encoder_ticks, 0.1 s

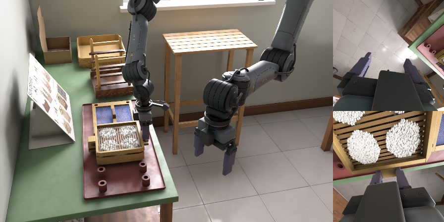R joints 44 17 -93 56 -49 -25 151, 408 -137 74, -1 1 -100, -51 -86 0, 39. L joints 21 4 9 80 2 -102 -12, 545 338 309, 0 0 -100, 0 -100 0, 94. Torso joints 785. Base. Camera 1156 809 947, -57 -62 -53, -74 67 2
2546,2246,991,2681,1490,1768,3761,39,2289,2093,2149,2962,2075,889,1911,94,785,0,0,2048

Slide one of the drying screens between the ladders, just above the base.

2563,2278,1001,2756,1454,1741,3800,0,2290,2093,2149,2961,2075,890,1911,94,785,0,0,2048
